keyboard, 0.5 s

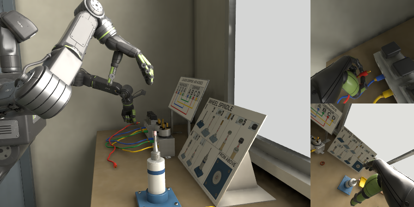R -80 49 787, 0 100 0, 98 0 20, 96, tips 15 -12 123, 21 106 124, 4 106 125, -13 107 122, -28 104 102. L -133 359 1513, 25 95 -20, 26 -27 -93, 2, tips 18 -34 106, 21 -57 108, 6 -45 63, -10 -43 56, -22 -42 51. Base. Camera 418, 0 15 99, 100 3 0

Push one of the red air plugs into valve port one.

L> d11 f23 w16 e2 x2 thumb 0 3 1 index -1 -3 2
